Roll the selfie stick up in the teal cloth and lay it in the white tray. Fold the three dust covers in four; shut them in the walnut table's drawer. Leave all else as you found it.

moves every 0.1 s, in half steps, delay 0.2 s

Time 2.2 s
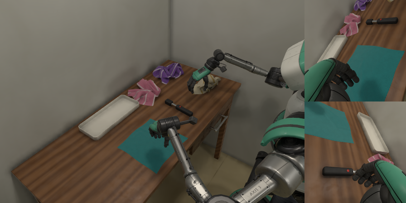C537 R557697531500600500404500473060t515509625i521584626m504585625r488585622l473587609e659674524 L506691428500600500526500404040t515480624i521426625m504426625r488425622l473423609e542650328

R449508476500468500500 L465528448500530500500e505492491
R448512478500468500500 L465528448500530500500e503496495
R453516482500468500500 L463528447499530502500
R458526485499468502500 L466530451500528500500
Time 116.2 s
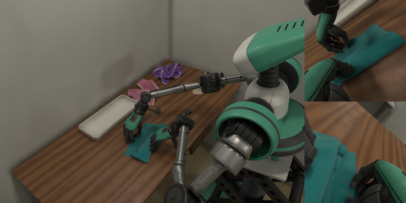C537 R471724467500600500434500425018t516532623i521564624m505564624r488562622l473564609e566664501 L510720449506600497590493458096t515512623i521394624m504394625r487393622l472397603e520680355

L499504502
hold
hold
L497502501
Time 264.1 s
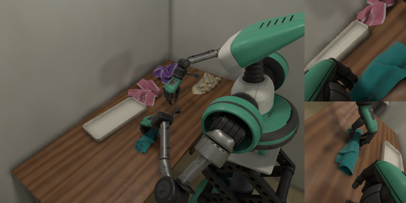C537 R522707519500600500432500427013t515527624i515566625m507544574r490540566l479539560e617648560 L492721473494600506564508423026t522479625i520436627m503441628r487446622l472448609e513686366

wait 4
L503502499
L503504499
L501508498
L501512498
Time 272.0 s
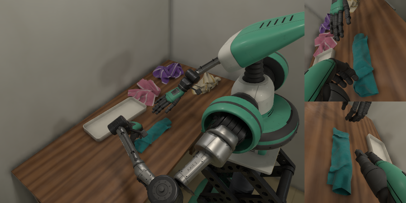C537 R520710500490599498408490462030t555604574i526643597m504653602r483642601l460623585e615653559 L475706442500600500463500407051t514486624i521421625m504420626r487420622l472418609e507662351

R493506448497532510500 L468500484
R493506448497532510500 L468502484500498500500
R492508449498532508500 L466502483
R491510451500532509500 L466500483499498502500
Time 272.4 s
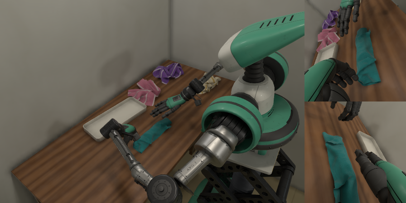C537 R518711488484599499402484486030t555604574i526643597m504653602r483641602l460623585e607661556 L468706439500600501465501406051t514486624i521421625m504420626r487420622l472418609e506662351

R490514453501532510500e441548453 L468500484
R486520455502532508500r500499500 L468502484500498500500e495496504
R482524458502532508500r499503496 L468502484500496500500
R481522460504532509500 L469500482
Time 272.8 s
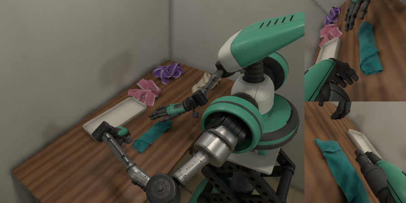C537 R515713478478597503403477510030t555604574i526643597m504653602r483642601l460623585e595672547 L461707435500600500466500406051t514486624i521421625m504420626r487420622l472418609e505663353

R484524459504532509500 L472502484500498500500
R484524459504532509500 L473500487
R484526459504530509500r500503496 L476500489
R483526461505530507500 L482500492500498500500
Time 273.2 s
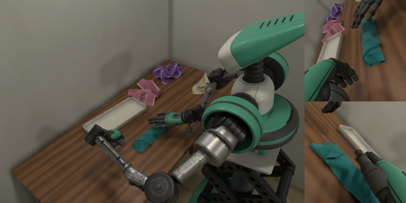C537 R511719469473596511410471533030t555604574i526643597m504653602r482642602l460623585e584682533 L454707432500600500468500405051t514486624i521421625m504420626r487420622l472418609e504663355

R485522466503526506500e469520432 L486500492
R488520473502520505500e479512447 L491500495
R494518483502514505500e490508465 L495500497
R497512494
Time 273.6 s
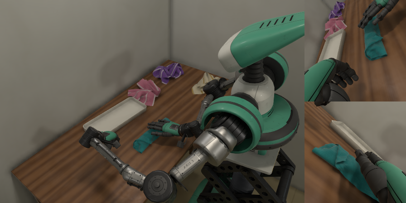C537 R507724461472594519422466552030t555604574i526643597m504653602r483642601l460623585e577689517 L449708430500600501469501405051t514486624i521421625m504420626r487420622l472418609e503663357

R499508497500502500500
hold
hold
hold
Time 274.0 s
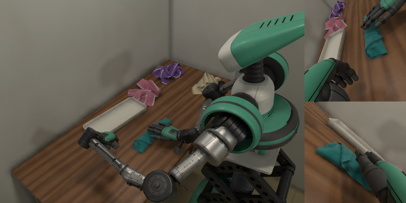C537 R506727459471593522426464557030t555604574i526643597m504653602r483642601l460623585e576690512 L449708430500600501469501405051t514486624i521421625m504420626r487420622l472418609e503663357

R500500500
R500502500
R500506500
R500510500
R502512501
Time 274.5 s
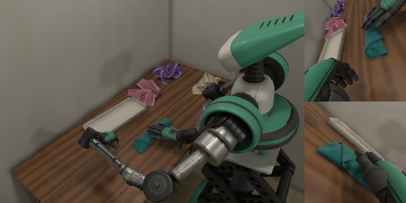C537 R506728459471593522426464557030t555604574i526643597m504653602r483642601l460623585e576691511 L449708430500600501469501405051t514486624i521421625m504420626r487420622l472418609e503663357

R502510501
R500510500
R500512500
R500512500
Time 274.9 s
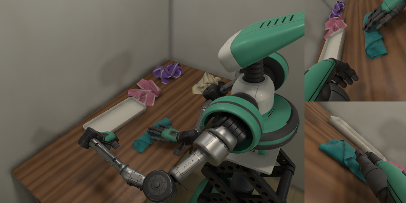C537 R506730459471593522426464557030t555604574i526643597m504653602r483642601l460623585e576691511 L449708430500600501469501405051t514486624i521421625m504420626r487420622l472418609e503663357

R500510500
R500510500
R500512500r500499500
R502512501r500500499
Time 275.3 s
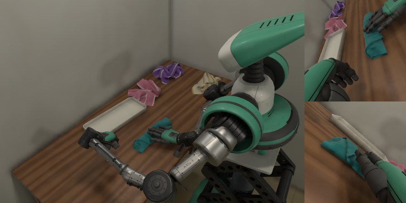C537 R506732459471593522426464557030t555604574i526643597m504653602r483643600l460623585e577692511 L449708430500600501469501405051t514486624i521421625m504420626r487420622l472418609e503663357

R500496500r500500499
Rr500500498
Rr500500498
Rr500500497
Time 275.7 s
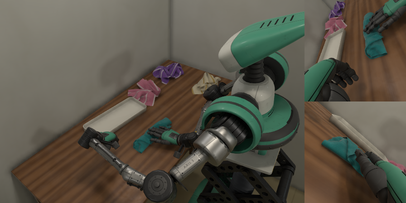C537 R506733459471593522426463556030t555604574i526643596m504653602r483643600l460623585e577692510 L449708430500600501469501405051t514486624i521421625m504420626r487420622l472418609e503663357

Rr500501496
Rr499504491
Rr499503495
Rr500502499
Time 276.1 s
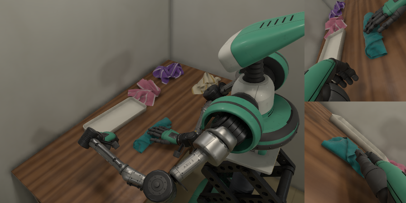C537 R506733459471593522426464557030t555604574i526643596m504653602r483644597l460623585e577692511 L449708430500600501469501405051t514486624i521421625m504420626r487420622l472418609e503663357

R502500501r500499505
R502502501
hold
R500504500
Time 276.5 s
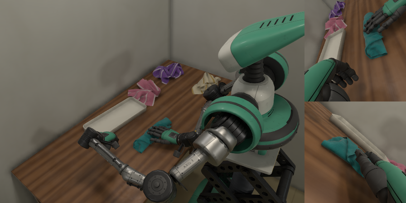C537 R506733459471593522426464557030t555604574i526643596m505654602r482647596l460623585e577692511 L449708430500600501469501405051t514486624i521421625m504420626r487420622l472418609e503663357

Rr500499501
hold
R499502502r500499500
R492502507i501500501
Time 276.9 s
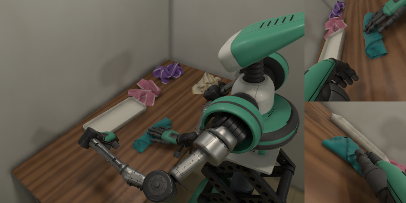C537 R506733459471593522426463557030t555604574i526644596m505654601r482645598l460623585e577692511 L449708430500600501469501405051t514486624i521421625m504420626r487420622l472418609e503663357

R488502509m500498502r501499499
R487504511r501499499
R487504511i500499501r501499499
R486504513r500499498
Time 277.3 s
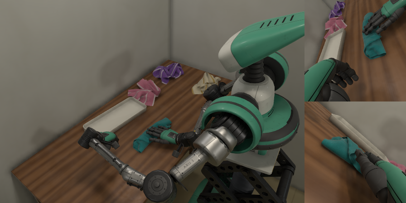C537 R505733460471593522426463557030t555604574i527644596m505653602r482644598l460623585e577692511 L449708430500600501469501405051t514486624i521421625m504420626r487420622l472418609e503663357

R486504513m500501499
R487504511r500501495
R487502511r500501499
R487500511r500500502
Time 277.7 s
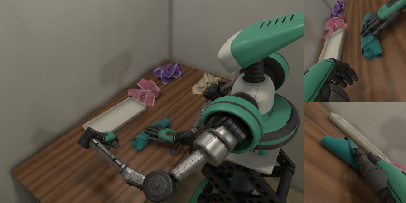C537 R502734463471593522426464557030t555604574i527644597m505653602r483643597l460623585e577691512 L449708430500600501469501405051t514486624i521421625m504420626r487420622l472418609e503663357

R488500509r500500502
R490502510r500499502
R489504512r499500500
R487504511t500500501
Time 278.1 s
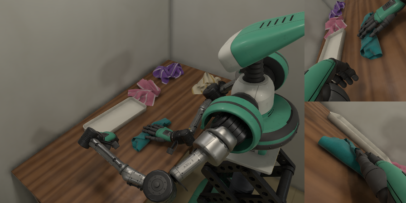C537 R499734465471593522426464557030t556604574i527643597m505653602r483645597l460623585e577691512 L449708430500600501469501405051t514486624i521421625m504420626r487420622l472418609e503663357

R488502509r500501500
R487502511
R487504511
R488504509r500500499
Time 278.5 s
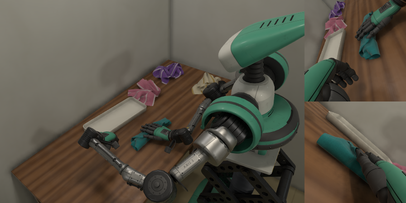C537 R496735467471593522426464557029t556604574i527643597m505653602r482646597l460623585e577690513 L449708430500600501469501405051t514486624i521421625m504420626r487420622l472418609e503663357

R488504509t500499502r500501498
R487504511
R487504511r500501498
R489504512t499499502r500502497
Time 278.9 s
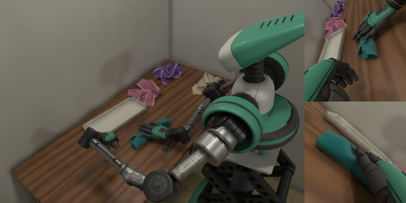C537 R493735469470593522426463557029t556604574i527643597m505653602r483644599l460623585e576690514 L449708430500600501469501405051t514486624i521421625m504420626r487420622l472418609e503663357

R489504512t501498502
R487506511t500499503r500503497
R487506511
R487504511t499499503r499503497
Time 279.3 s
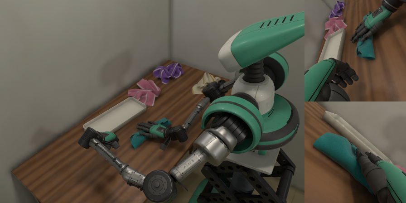C537 R491735471470593522426463557029t556604574i527643597m505653602r483643600l460623585e576689514 L449708430500600501469501405051t514486624i521421625m504420626r487420622l472418609e503663357

R487506511t500498503r499502497
R487506511
R491506508
Rr500501498
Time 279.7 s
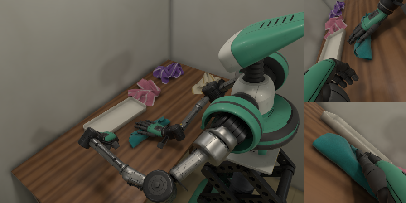C537 R488735474470593522426463557029t555604574i527643597m505653602r482645598l460623585e575689514 L449708430500600501469501405051t514486624i521421625m504420626r487420622l472418609e503663357

Rr500501498
Rt500499502r500501498
hold
hold
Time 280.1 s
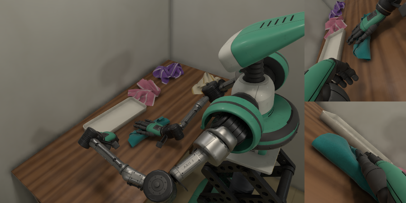C537 R487735474470593522426463557030t556604575i527643597m505653602r482643601l460623585e575689515 L449708430500600501469501405051t514486624i521421625m504420626r487420622l472418609e503663357

hold
hold
R502494501t501499502
R502482501
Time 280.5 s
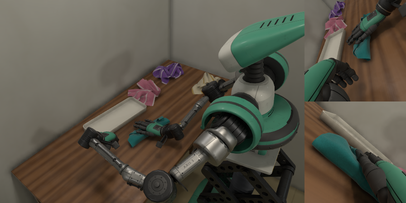C537 R487735474470593522426463557030t555604575i527643597m505653602r482642601l460623585e575689515 L449708430500600501469501405051t514486624i521421625m504420626r487420622l472418609e503663357

R505468498t502499501
R515462497499502497500t499501499
R530466496
R541476496499504497500e507498513
